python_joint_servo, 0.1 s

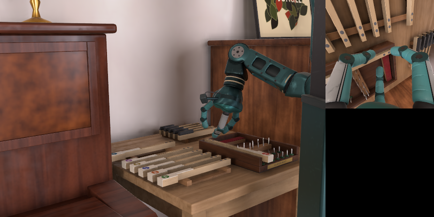R joints -43 -9 123 27 -111 56, 278 231 98, 40 25 -88, 91 -19 35, 43, tips 0 -20 152, 30 17 153, -30 17 153. Torso joints 761. Base. Camera -845 481 371, 98 -7 -17, -8 -100 -2
arm.servo_j([-0.747, -0.156, 2.148, 0.475, -1.945, 0.971])
arm.gripper.move(0.043)
arm.move_thumb(0.000, -0.020, 0.152)
arm.move_index(0.030, 0.017, 0.153)
arm.move_middle(-0.030, 0.017, 0.153)
torso.move(0.761)
base.move(0.000, 0.000, 0.000)

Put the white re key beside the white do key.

arm.servo_j([-0.799, -0.224, 2.195, 0.317, -1.946, 0.503])
arm.move_thumb(0.000, -0.020, 0.153)
arm.move_index(0.030, 0.018, 0.153)
arm.move_middle(-0.030, 0.018, 0.153)
